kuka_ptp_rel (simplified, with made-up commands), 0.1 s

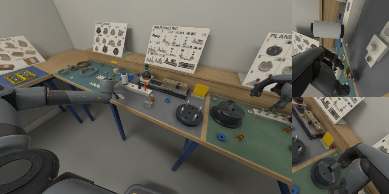R joints 84 117 -67 130 100 -59 28, 500 -340 1086, 0 0 -100, 99 17 0, 62, tips 17 7 124, 27 86 125, 6 86 125, -13 40 67. L joints 60 87 -85 109 16 -60 56, 631 443 900, 17 68 -71, -98 11 -13, 24, tips 17 -18 123, 26 -74 125, 6 -44 75, -13 -40 67. Torso joints 577. Base. Head 15 42. Camera 131 21 1339, 72 19 -67, 26 -97 0

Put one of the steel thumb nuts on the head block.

R: GRIP(62.5)
L: PTP_REL {A1 -0.45, A2 -0.49, A3 -0.08, A4 -0.46, A5 -0.59, A6 0.09, A7 0.46}
L: GRIP(24.3)
